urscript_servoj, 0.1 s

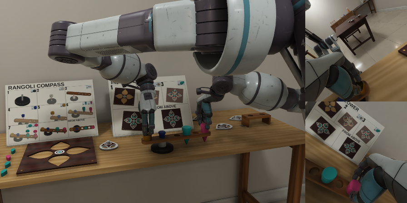R joints 64 30 -67 124 13 -98 70, 582 12 97, 3 -2 -100, 100 0 3, 32, tips 22 31 153, 34 84 154, 8 83 153. L joints 107 51 -107 99 110 -94 -134, 562 284 98, 0 -1 -100, 100 0 0, 7, tips 21 -45 153, 34 -72 154, 9 -72 154. Torso joints 478. Base. Camera -558 493 514, 95 -20 -25, -21 -98 -2
servoj([1.1155, 0.5172, -1.1620, 2.1666, 0.2246, -1.7105, 1.2263]) # right
rq_move(187) # right
set_thumb([0.022, 0.031, 0.153]) # right
set_index([0.034, 0.084, 0.154]) # right
set_middle([0.008, 0.083, 0.153]) # right
servoj([1.8700, 0.8836, -1.8594, 1.7321, 1.9230, -1.6483, -2.3334]) # left
rq_move(240) # left
set_thumb([0.021, -0.045, 0.153]) # left
set_index([0.034, -0.072, 0.154]) # left
set_middle([0.009, -0.072, 0.154]) # left
set_torso([0.478])
set_base([0.000, 0.000, 0.0000])

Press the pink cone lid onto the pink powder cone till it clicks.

servoj([1.1119, 0.5166, -1.1646, 2.1589, 0.2203, -1.7027, 1.2258]) # right
rq_move(219) # right
set_thumb([0.023, 0.056, 0.146]) # right
set_index([0.032, 0.073, 0.151]) # right
set_middle([0.008, 0.072, 0.149]) # right
servoj([1.8580, 0.8774, -1.8611, 1.7188, 1.9176, -1.6421, -2.3420]) # left
rq_move(238) # left
set_thumb([0.021, -0.044, 0.153]) # left
set_index([0.034, -0.073, 0.154]) # left
